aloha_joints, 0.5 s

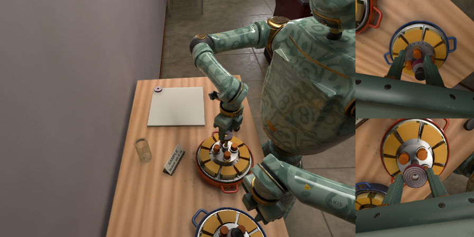R joints 93 11 -88 104 -128 112 116, 370 18 212, 0 -1 -100, -86 -51 0, 45. L joints 119 60 -117 114 128 -96 80, 420 302 226, 0 0 -100, -3 100 0, 36. Torso joints 398. Base. Camera 648 454 867, -15 -65 -75, -95 30 -7
[2.072, 1.055, -2.041, 1.983, 2.233, -1.679, 1.404, 0.32, 1.628, 0.185, -1.544, 1.824, -2.228, 1.961, 2.032, 0.41, 0.398, 0.000, 0.000, 0.000]

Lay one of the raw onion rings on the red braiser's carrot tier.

[2.072, 1.055, -2.040, 1.983, 2.233, -1.678, 1.402, 0.32, 1.596, 0.167, -1.557, 1.819, -2.253, 1.937, 2.065, 0.40, 0.398, 0.000, 0.000, 0.000]
